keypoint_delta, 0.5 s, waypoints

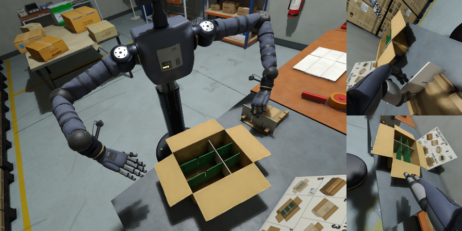R -320 641 356, -21 98 3, 97 21 -12, 30, tips 56 104 75, 26 143 97, 5 153 102, -17 145 98, -40 123 85. L 374 760 690, 20 95 -23, 79 -1 62, 25, tips 15 -26 124, 24 -66 126, 7 -67 125, -10 -41 66, -22 -39 59. Base. Camera 862, -11 71 70, 99 15 0

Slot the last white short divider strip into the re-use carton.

R500500500t499500500i500500500m500500500l500500501 L500507501488499491512499510t500493500i500511500m500508500r500500500l500500500 B500500500
